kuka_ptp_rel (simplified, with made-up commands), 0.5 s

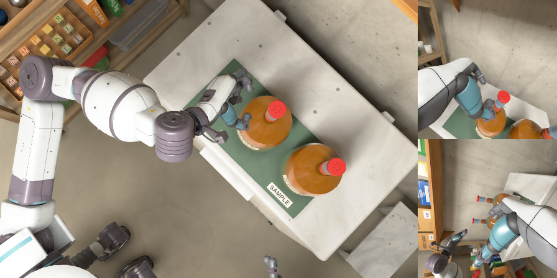R joints 75 37 18 143 76 -85 132, 557 -208 397, 30 94 17, 89 -21 -41, 119, tips 21 -14 152, 30 130 154, 6 130 155. L joints 145 42 -71 104 63 -95 117, 819 126 420, 49 -46 -74, -68 -74 1, 30, tips 24 -23 136, 24 -93 138, 9 -54 93. Torso joints 275. Base. Camera 617 33 1403, 7 9 -99, 79 -61 0

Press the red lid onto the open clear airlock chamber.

R: PTP_REL {A1 0.11, A2 0.04, A3 -0.01, A4 -0.07, A5 0.04, A6 -0.01, A7 0.02}
L: PTP_REL {A1 0.64, A2 4.77, A3 1.82, A4 4.51, A5 2.54, A6 -1.52, A7 -0.54}
L: GRIP(37.3)
L: SET_thumb({thumb_x -1.4, thumb_y 1.4, thumb_z 2.1})
L: SET_index({index_x -0.3, index_y -1.2, index_z 2.3})
